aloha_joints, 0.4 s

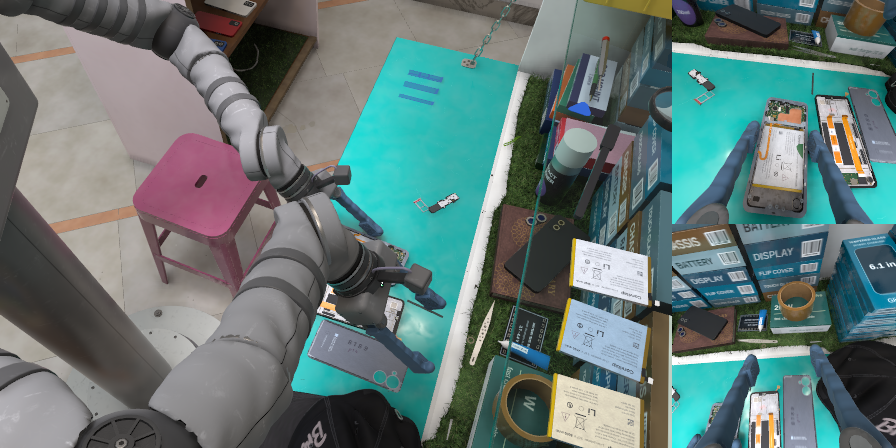R joints 99 33 -122 106 71 -83 -45, 631 -206 147, 60 -23 -77, -36 -93 0, 80. L joints 39 29 -70 102 34 -63 -119, 574 6 20, 61 -37 -70, -52 -85 0, 75. Camera 481 -459 848, 5 53 -84, 100 -10 0
[0.686, 0.497, -1.224, 1.776, 0.591, -1.104, -2.085, 0.61, 1.720, 0.568, -2.135, 1.857, 1.232, -1.456, -0.780, 0.65]

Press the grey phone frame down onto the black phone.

[0.701, 0.497, -1.225, 1.786, 0.624, -1.134, -2.079, 0.53, 1.720, 0.569, -2.135, 1.857, 1.231, -1.456, -0.780, 0.65]
